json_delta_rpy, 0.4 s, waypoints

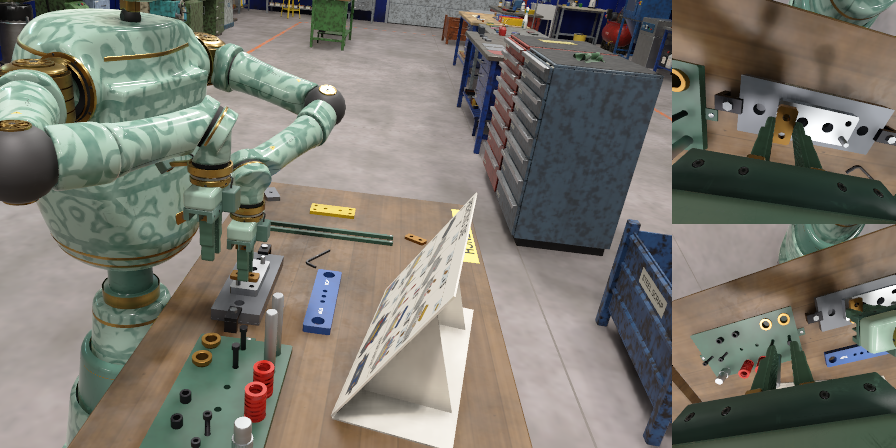R 333 -203 205, 1 0 -100, -19 98 0, 19. L 310 -35 75, 0 0 -100, -24 97 0, 25. Base. Camera 786 -957 663, -28 87 -42, 94 34 9

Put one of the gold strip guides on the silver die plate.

{"right": {"position": {"x": -0.2, "y": 0.2, "z": 0.1}}, "left": {"position": {"x": 0.8, "y": -0.1, "z": -10.0}, "rotation": {"roll": 0.0, "pitch": -0.1, "yaw": 0.0}, "grip": 0.00}}
